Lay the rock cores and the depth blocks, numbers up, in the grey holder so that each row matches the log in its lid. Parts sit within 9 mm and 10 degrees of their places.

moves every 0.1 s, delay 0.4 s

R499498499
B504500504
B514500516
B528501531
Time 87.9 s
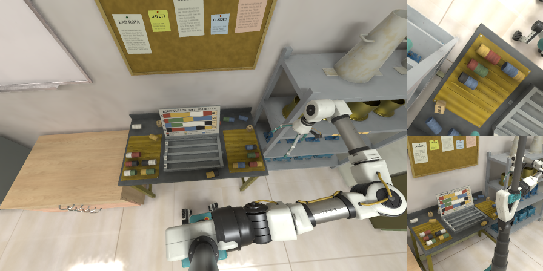C559 R622699357500600500401500483175t500404700i583548700m417548700e638634269 E490559

R497501504 B541502545
B551502556
B557503564
B561504568
B560504567
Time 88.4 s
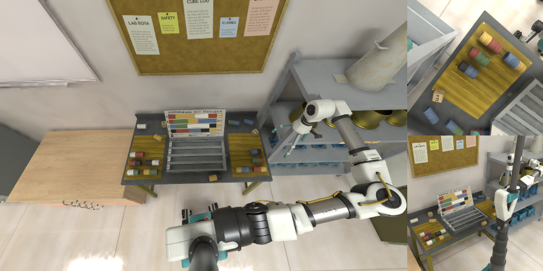C559 R621699358500600500401500483175t500404700i583548700m417548700e637635271 E490559

B556503563
B549503555
B539502544
B526501529
B512500514
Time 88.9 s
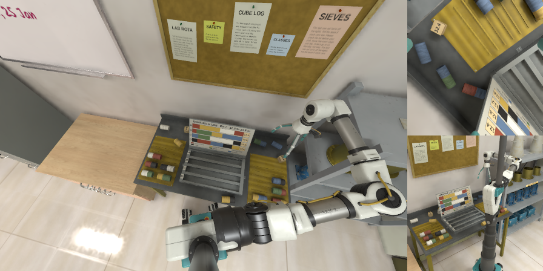C559 R620699356500600499401500483175t500404700i583548700m417548700e637634268 E490559

hold
hold
hold
hold
hold
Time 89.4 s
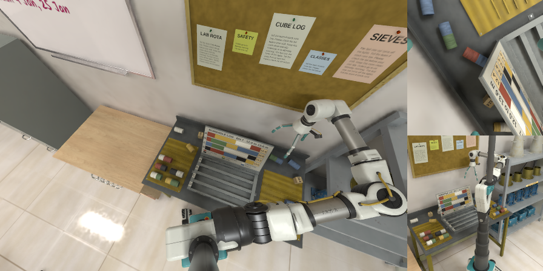C559 R622699356500600499401500483175t500404700i583548700m417548700e639634267 E490559

hold
hold
R500503493500498500500t500504500i496498500m504498500
R502509487500496500500t500510500i491495500m509495500
R505518475500492500500t500512500i490494500m510494500
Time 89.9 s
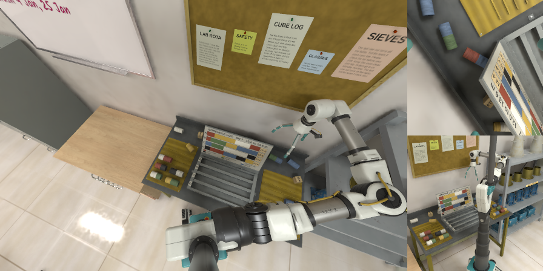C559 R622699357500600500401500483175t500404700i583548700m417548700e638635269 E490559

R507526465500489500500t500511500i491495500m509494500
R510534455500486500500t500511500i491495500m510495500
R511539450500485500500t500511500i491495500m510495500
R512542447500484500500t500511500i491495500m510495500
R512543446500483500500t500511500i491494500m509494500
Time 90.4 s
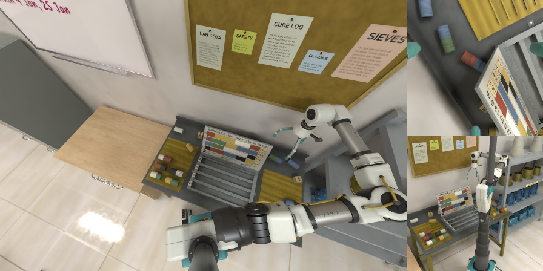C559 R623703352500600500403500477155t500416700i573542700m427542700e638632265 E490559

R512543447500483500500t500511500i490494500m509494500
R512543447500483500500t500511500i490494500m510494500
R512542447500483500500t500511500i490495500m510494500
R512542446500483500500t500511500i490495500m510494500e494500469
R512542447500483500500t500511500i490494500m510494500e495504471
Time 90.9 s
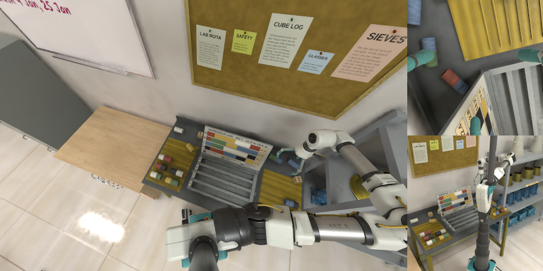C559 R628721331500600500411500455119t500435700i558533700m443533700e636623247 E490559

R512543447500483500500t500503500i496497500m504498500
R512543448500483500500t500517498i479488497m521488497
R512542448500483500500t500503500i497498500m503499500
R512542448500483500500t500512498i486492498m514492498
R512542447500483500500t500494501i508504501m492505501e499513482
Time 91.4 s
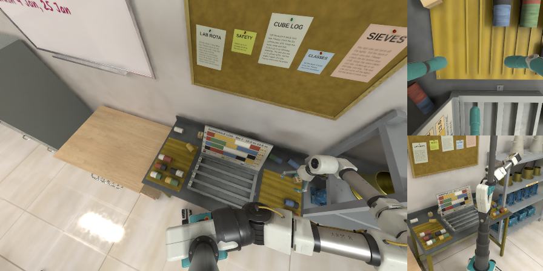C559 R634740309500600500425500434083t500453700i542524700m459524700e633620233 E490559

R512543448500483500500e500516483
R512542448499483499500e501519483
R511540451499484499500t500498500
R510536456500485499500
R507528466500489500500
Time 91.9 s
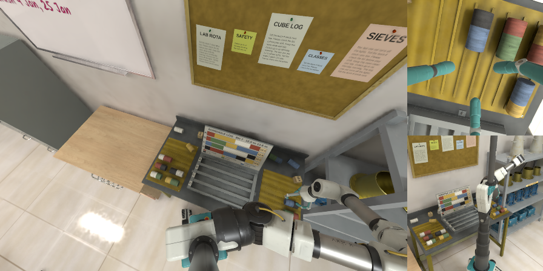C559 R640759287499600501444500417064t500460699i533519699m468519699e631622224 E490559

R504519476500492500500
R502509488
R500503495
hold
hold
